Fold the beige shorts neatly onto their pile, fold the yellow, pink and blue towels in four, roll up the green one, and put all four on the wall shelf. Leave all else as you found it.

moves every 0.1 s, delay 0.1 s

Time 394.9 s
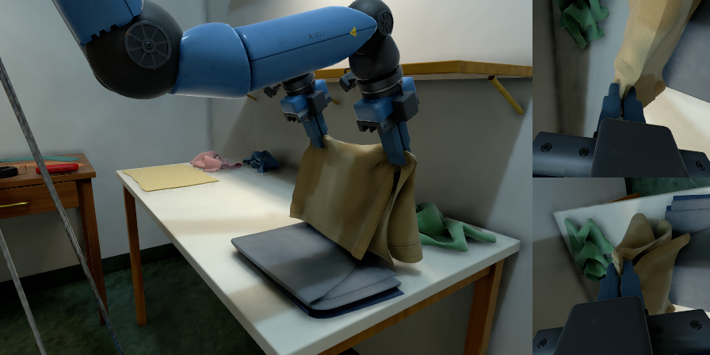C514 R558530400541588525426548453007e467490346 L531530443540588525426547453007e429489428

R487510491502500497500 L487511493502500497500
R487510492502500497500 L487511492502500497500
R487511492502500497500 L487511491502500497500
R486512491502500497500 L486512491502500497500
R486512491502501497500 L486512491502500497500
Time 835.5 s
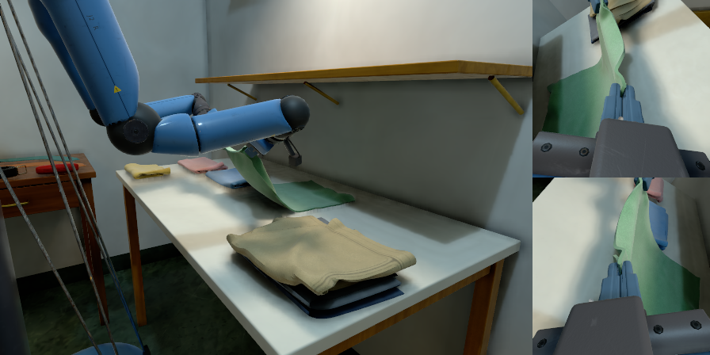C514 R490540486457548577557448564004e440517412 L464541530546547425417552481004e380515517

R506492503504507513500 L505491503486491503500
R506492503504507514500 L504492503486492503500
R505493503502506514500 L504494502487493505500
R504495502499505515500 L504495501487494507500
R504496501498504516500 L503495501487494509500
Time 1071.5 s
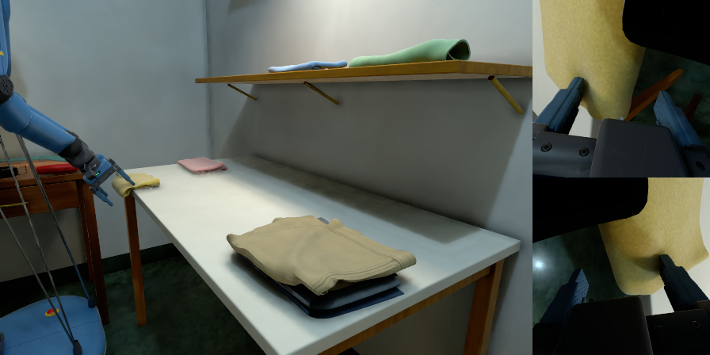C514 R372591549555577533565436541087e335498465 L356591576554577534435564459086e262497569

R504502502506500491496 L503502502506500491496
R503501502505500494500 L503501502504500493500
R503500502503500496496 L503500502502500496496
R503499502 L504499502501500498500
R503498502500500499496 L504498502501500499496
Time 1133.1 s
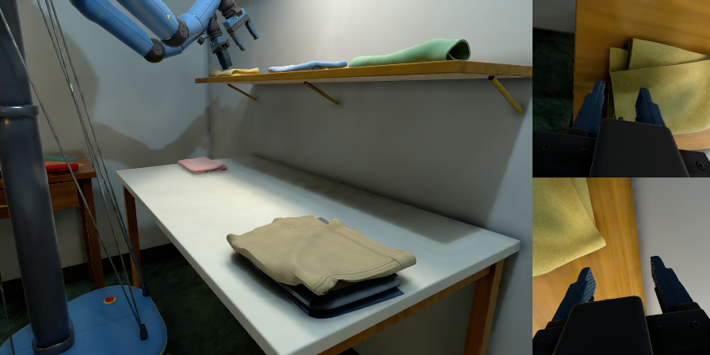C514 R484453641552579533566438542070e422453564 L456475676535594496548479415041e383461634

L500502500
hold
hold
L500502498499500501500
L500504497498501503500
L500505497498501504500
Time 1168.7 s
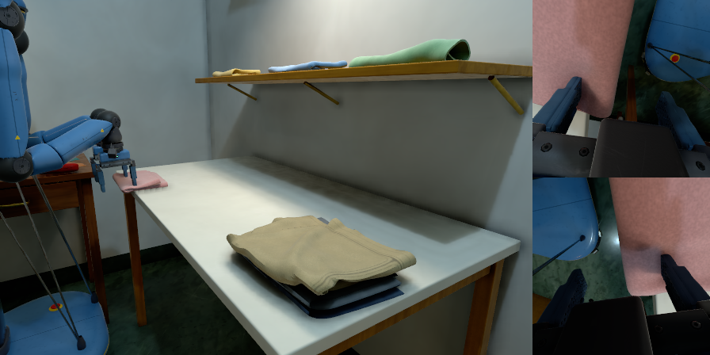C514 R370585546504600503584495553094e332548477 L349585579504600503416505447094e270548573

R499505499501500496500 L499505500502500497500
R499507499505500491500 L499507500505500492500
R500507499507500490500 L499507500506500490500
R500507499506500490500 L500508500507500490500
R501507500506500490500 L500508500507500489500
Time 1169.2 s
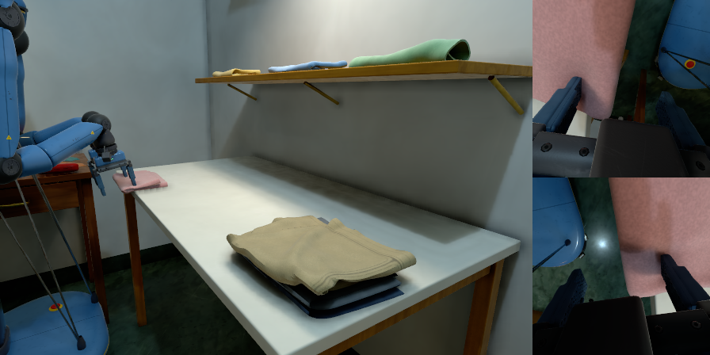C514 R370587546517598511583480552094e329547470 L349587579517598511417520447094e263547574

R501507500507500489500 L501507500506500489500
R501506500507500489500 L501506501506500490500
R502506501507500489500 L501506501507500490500
R503506501507500490500 L502506501507501489500
R503506501507500490497 L502506502506501489496
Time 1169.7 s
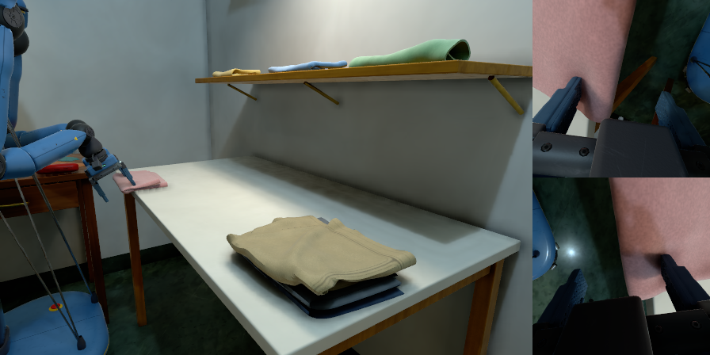C514 R371589547538590523576456548094e327545458 L350589580537590524424544452094e251545577

R503506501507500489500 L503506502506500490500
R503506502507500489495 L503506502507500490495
R503506502506500490500 L503506502507500490500
R504506502506500490497 L503506502507500490497
R504505502507500490500 L503505503507500490500
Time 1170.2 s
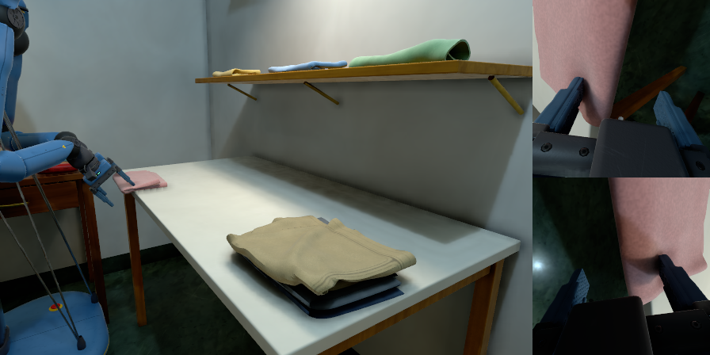C514 R373591548555576534564435541086e330542449 L352591581555576535436565459087e244542583

R504503502507500491495 L503503503506500490495
R503502502504500493500 L503502502504500493500
R503501501502500496495 L503501501502500497495
R503499502 L503500502501500498500
R503499502500500500495 L503499502501500499495
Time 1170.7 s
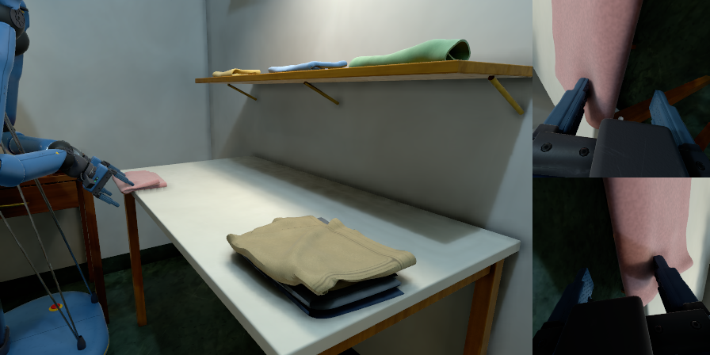C514 R375592549565564541554423535077e333541446 L354591582565564541446576465077e243541587

R504497503500500500500 L503498503
R504497503501500499495 L504497503500500500495
R504496503 L504496503500500499500
R504495502500500499495 L504495502500500499495
R504495503 L504495502501500499500
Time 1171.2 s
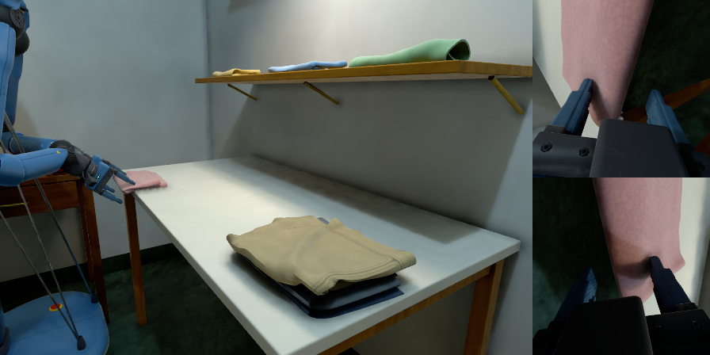C514 R376590550566563542553422534063e332541446 L355590583566563541447578466063e243541587

R504495503501500499495 L504495502501500499495
R503495502 L503496502
R503496501500500500495 L503496502500500500495
R502497501 L502496502
R502496502500500500495 L502496501500500500495
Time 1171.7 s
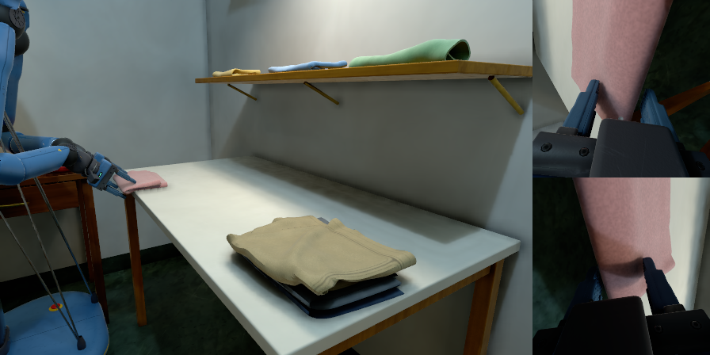C514 R378587551567562542552421534052e331541447 L357587584567562542448579467053e243541585

R502496502 L502496501
R502496501500500500495 L502496502500500500495
R502496501 L502496502
R502496501500500500495 L502497501500500500495
L501498500
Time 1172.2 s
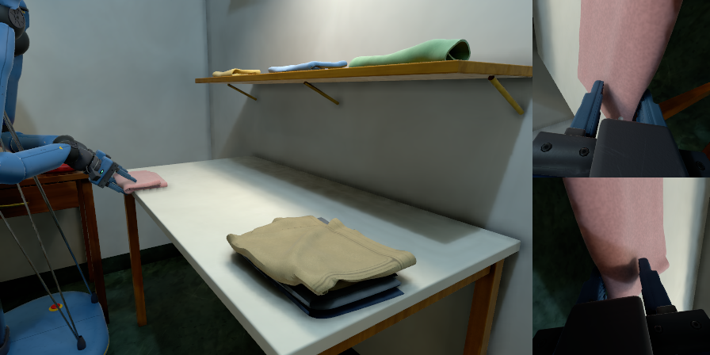C514 R379585552567562542552421534038e330541448 L358585585567562542448579467038e243541584

R500500500500500500495 L500499500500500500495
hold
R500500500500500500495 L500500500500500500495
hold
R500500500500500500495 L500500500500500500495
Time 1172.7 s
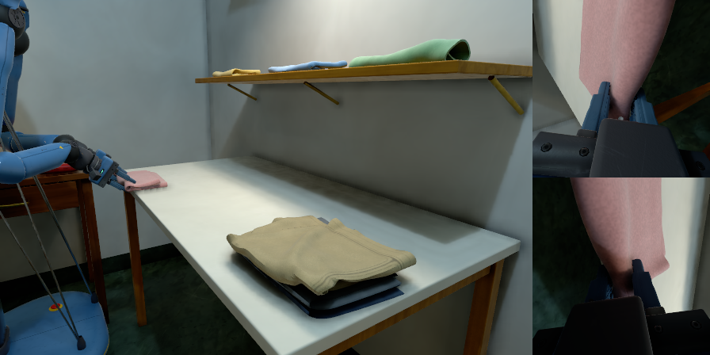C514 R379585552567562542552421534028e330541448 L358585585567562542448579467028e243541584

hold
R500500500500500500495 L499500500500500500495
hold
R500500500500500500495 L500500500500500500495
hold
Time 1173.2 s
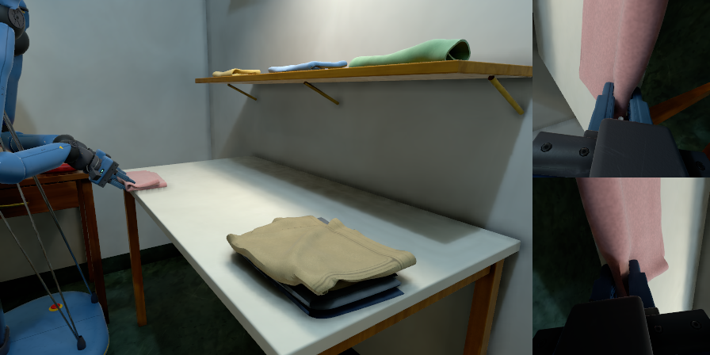C514 R379585552567562542552421533018e330541448 L358585585567562542448579467017e243541584

R500500500500500500495 L500501500500500500495
hold
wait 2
R500501500500500500495 L500500501500500500495
hold
hold
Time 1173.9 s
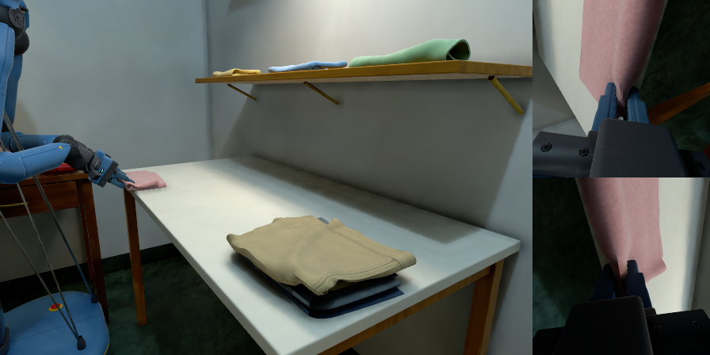C514 R379584552567561542551421533016e330541448 L358585585567561542448579467015e243541584

hold
R501497500 L501495500
R501492501 L501490500
R502489501 L502488501501499500505
R502487502500501500505 L502487501
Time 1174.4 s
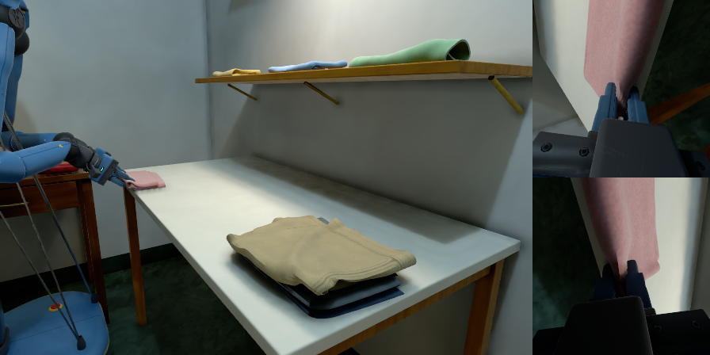C514 R380582552567561542551421533016e330541448 L359582585567562542448579467014e243541584

R503486502 L503486501
R503485503 L504484502500500499500
R504484503 L504483503
R505483503 L505483503501500499500
R506482503501500499500 L506482503
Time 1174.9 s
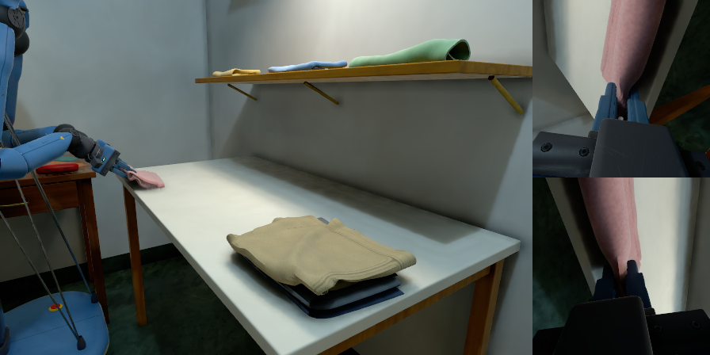C514 R381574553567561542552421533016e329542450 L360574586567561543449579467014e244542583

R507481504 L507481504501500499500
R509481506501500499500 L509480506
R511480507501500499500 L511480507501500498500
R513479508501500498500 L512479508
R513479509 L513479509501500499500
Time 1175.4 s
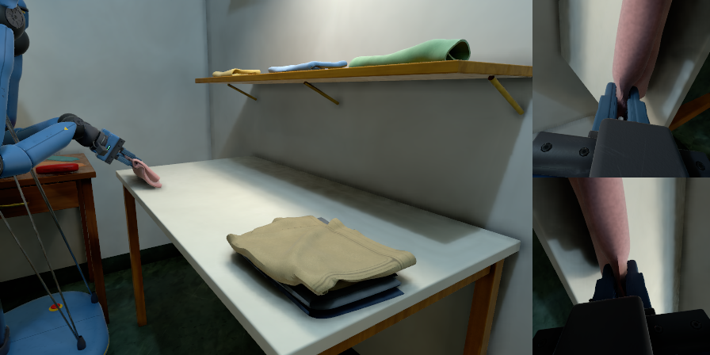C514 R386564556568559543550420532015e328544454 L365563589568559544451581469014e248543580

R515478510501500499500 L515478510501500499500
R515477510501500498500 L515477510501499498500
R515476510501500498500 L515475510502499498500
R516475510502501498500 L515475510502500498500
R516473510502501497500 L516474510502500497500
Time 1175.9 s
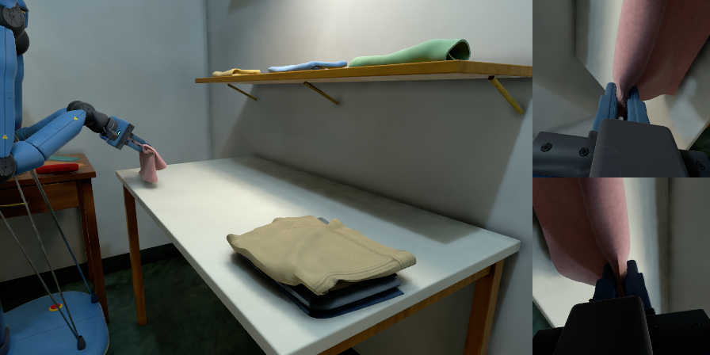C514 R394551562570557544548418530015e328546464 L374551594570556545453583470014e257546576

R516472510502500496500 L516472510502500496500
R517471510503500495500 L516471510503500496500
R517471511503500495500 L517471511503500496500
R517471511503500496500 L517470511503500495500
R517471511503500496500 L517470511503500495500
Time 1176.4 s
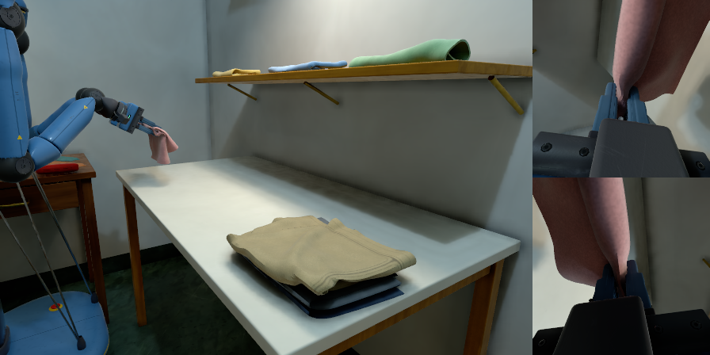C514 R404536567574550546542413527015e332548477 L383535600573549547459587474014e270548574

R517471511503500495500 L517471511503500496500
R517472511503500495500 L516473511502500496500
R517474511503500496500 L516474510502500496500
R516475510503500496500 L515475510503500496500
R515476509503500495500 L515476510503500496500
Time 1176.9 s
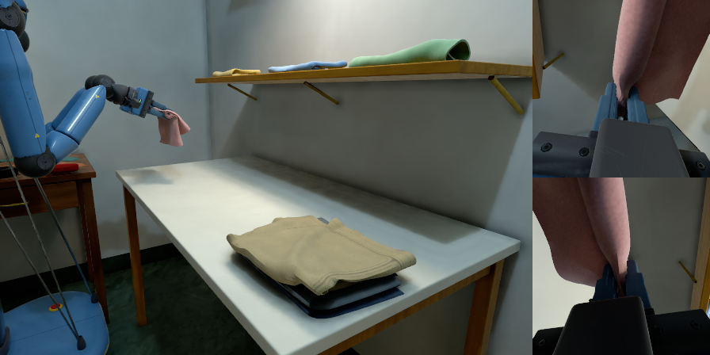C514 R413521574577542549535409522015e338548490 L392520606577541549465591478014e285548574

R514477509503500495500 L514477510503500495500
R514479510503500496505 L514479509503500495500
R514480509502500496500 L513480509503500496505
R513480508502501496500 L513480509502500496500
R513482508503500496500 L512482508502500496500
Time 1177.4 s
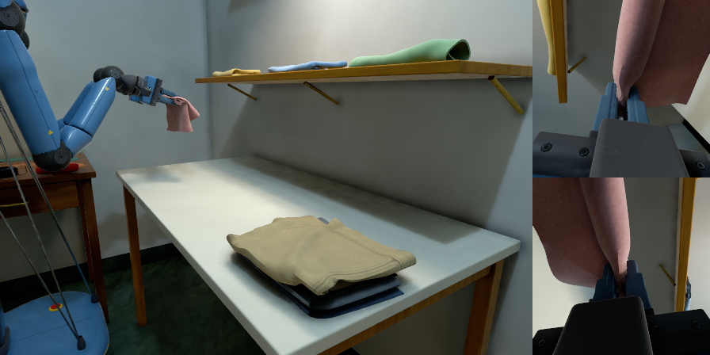C514 R421509579580534550528406518015e345546500 L400509611580532551473595483013e296546575

R512483507503500496500 L512483507502500497500
R511484506503500496500 L511484507502500497500
R510485507502500496500 L510485507502500497500
R509487507502500497500 L509487506502500497500
R509487506502500497500 L508487505502500497500
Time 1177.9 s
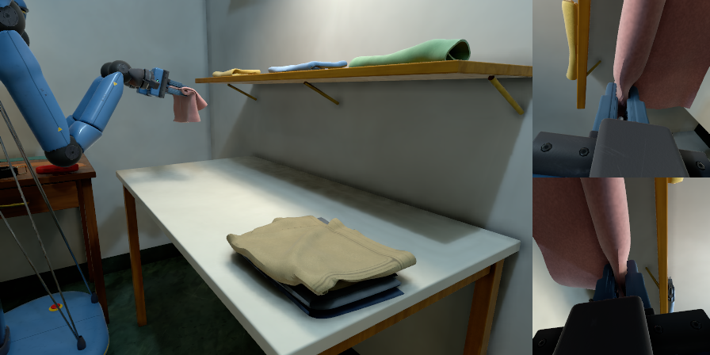C514 R428501583582526551522404514015e350544506 L406500615581526552478597486013e305544577

R508489505502500497500 L507489505502500497500
R504493502 L505493503
R501497500
hold
hold
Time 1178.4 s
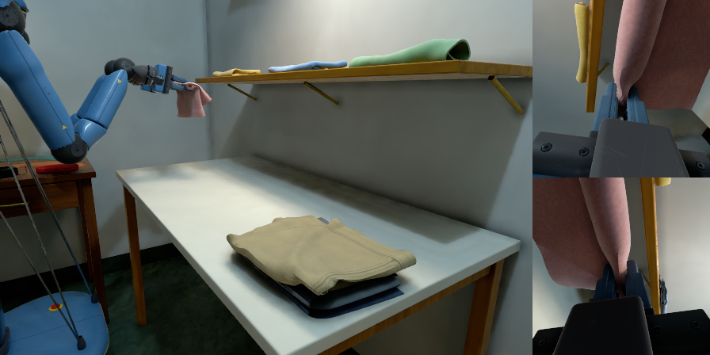C514 R430497584582523552520403512015e352543509 L409496617582523552481597488013e308543578

hold
hold
hold
hold
hold
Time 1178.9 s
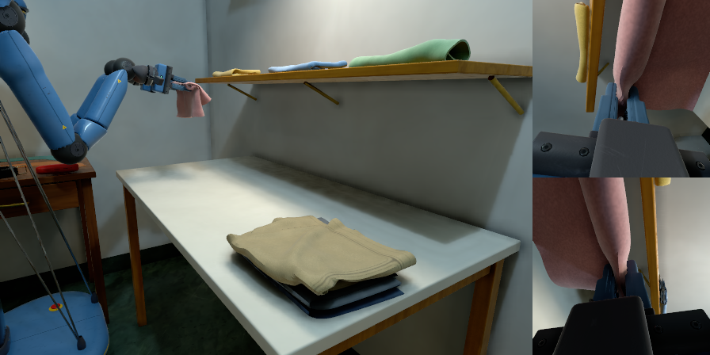C514 R430497584582523552520403512015e352543509 L409496617582523552481597488013e308543578

hold
hold
hold
hold
hold
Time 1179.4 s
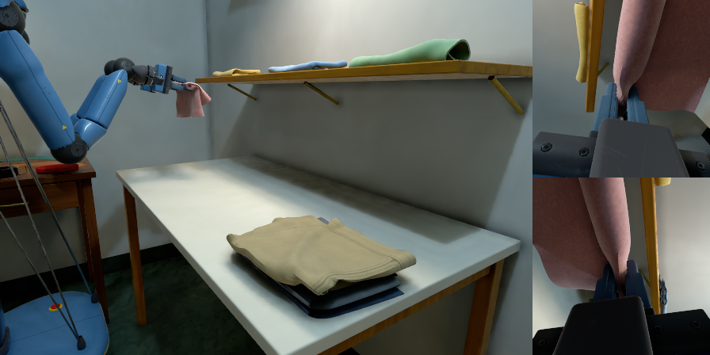C514 R430497584582523552520403512015e352543509 L409496617582523552481597488013e308543578

hold
hold
hold
hold
hold
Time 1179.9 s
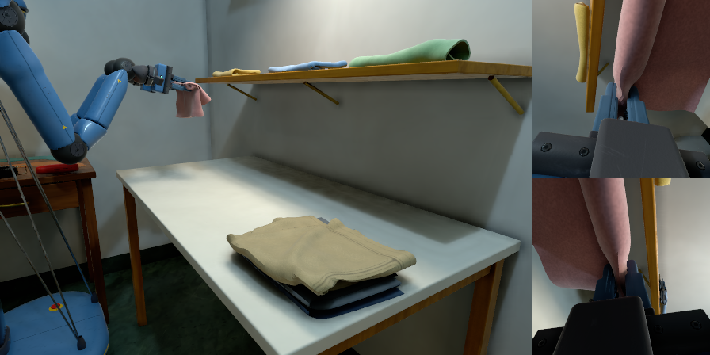C514 R430497584582523552520403512015e352543509 L409496617582523552481597488013e308543578

hold
hold
hold
hold
hold
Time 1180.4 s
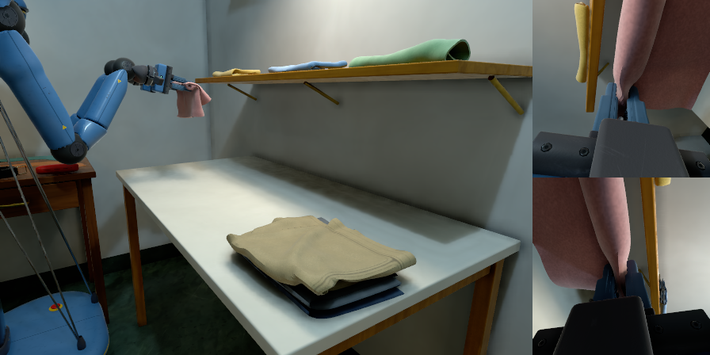C514 R430497584582523552520403512015e352543509 L409496617582523552481597488013e308543578

hold
hold
hold
hold
hold
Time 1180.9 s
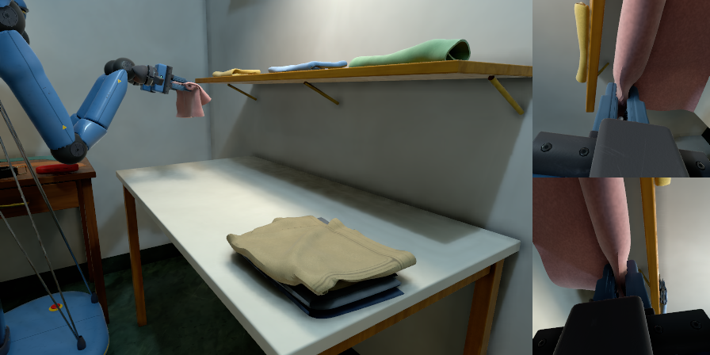C514 R430497584582523552520403512015e352543509 L409496617582523552481597488013e308543578

hold
hold
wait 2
R500497500 L499497500
R500493500e500493500 L499493500e500493500
R500487499e500487499 L500488500e500487500
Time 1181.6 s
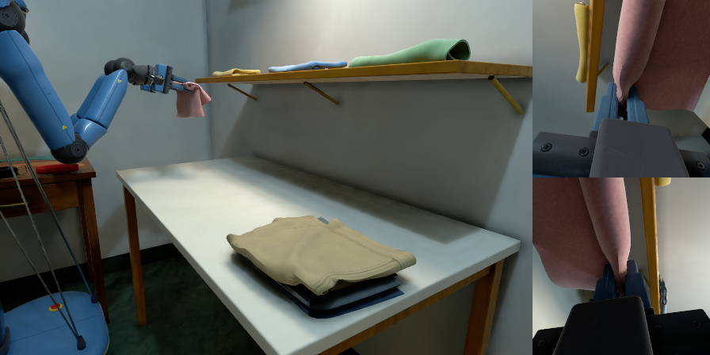C514 R430497584582523552520403512015e352543509 L409496617582522552481597488013e308543578

R499482499e500482499 L500483500e500482500
R499478499e501480501 L499478499e502480500
R500475500e502478503 L499474500e504478500
R500476500e502479503 L500476500e503478500
R500479500e501480501 L500479500e501480500
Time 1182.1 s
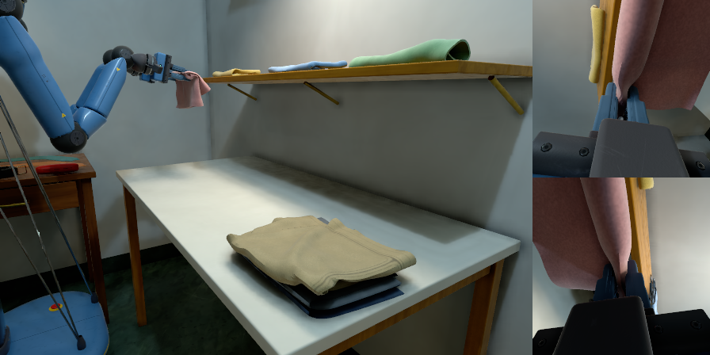C514 R430487584582523552520403513015e353533510 L409486617582523552481597488013e309533578

R500481500e500481499 L500481500e499481500
R500480500e500480499 L499480500e500480500
R500479499e500480500 L499479500e500480500
R499480499e500480500 L500480500e500480500
R500481500e499481499 L500481500e499481500
